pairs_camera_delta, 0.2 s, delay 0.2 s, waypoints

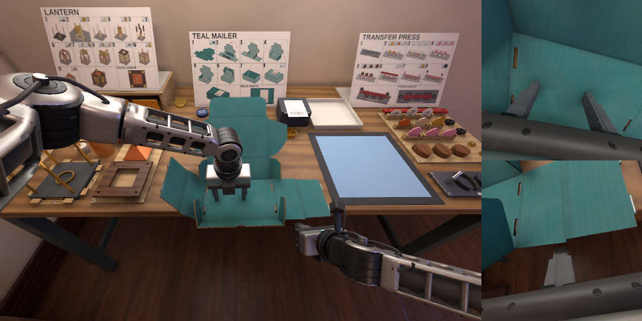R 166 190 555, -23 4 97, 97 -1 23, 0. L -31 106 582, 0 67 74, 100 -3 3, 68. Base. Head 3 48. Camera 1337, 0 -67 -74

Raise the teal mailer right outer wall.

R: position x=+1 y=-19 z=+2 rotation rx=-1.3 ry=-0.5 rz=+0.0 grip=+1 | L: position x=+0 y=+10 z=+10 rotation rx=-0.1 ry=+0.1 rz=+0.0 grip=+1 | head pan=+0.1 tilt=+0.0
